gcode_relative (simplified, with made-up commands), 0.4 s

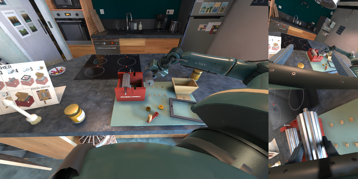R 488 -347 149, 53 25 -81, -40 -77 -50, 52. L 343 390 476, 58 -81 -7, -78 -58 22, 110. Base. Head -28 44. Camera 102 -39 496, 63 -34 -70, -47 -88 0

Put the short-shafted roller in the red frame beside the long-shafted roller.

T1 G91 G1 X33.2 Y66.8 Z19.3 A15.0 B-7.5 C-0.6 S40.9
